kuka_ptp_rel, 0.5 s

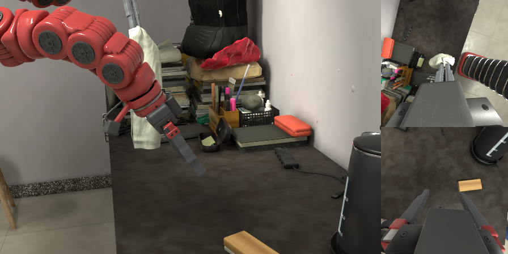R joints 11 5 26 18 68 -23 -38, 557 -438 156, 50 7 -86, 14 -99 0, 79. L joints -14 12 31 31 95 -39 -5, 504 19 386, 12 -28 -95, -92 -39 0, 3. Torso joints 868. Camera 415 -1273 474, 16 95 -28, 98 -18 -5

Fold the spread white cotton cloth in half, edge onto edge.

L: GRIP(1.8)
